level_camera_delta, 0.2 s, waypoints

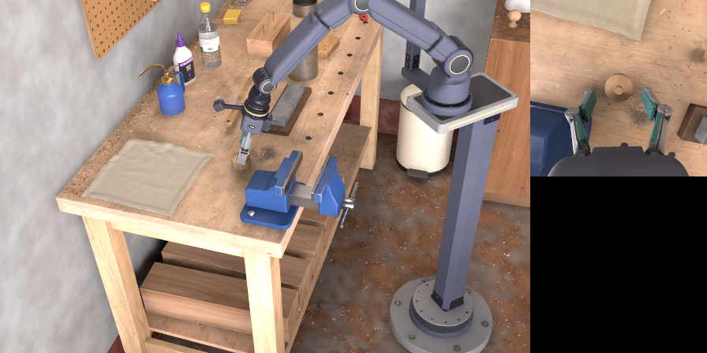R -120 1071 1408, -31 95 3, 8 0 100, 74. Camera 1119, -4 64 77, 100 6 0

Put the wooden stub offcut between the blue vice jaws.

R493520501500500500500
